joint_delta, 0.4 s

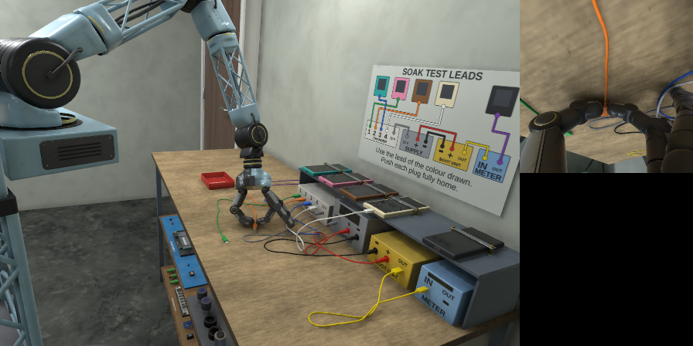R joints -8 56 -25 117 2 17 40, 548 -212 11, -17 -32 -93, 65 -74 14, 4, tips 0 -17 158, 30 111 167, 0 11 161, -30 108 170. Torso joints 620. Base. Camera -140 -821 489, 71 63 -32, 68 -73 7

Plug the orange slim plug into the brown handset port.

R489480493501499522501496t500503499i500495504m500495498r500505497 B500500500
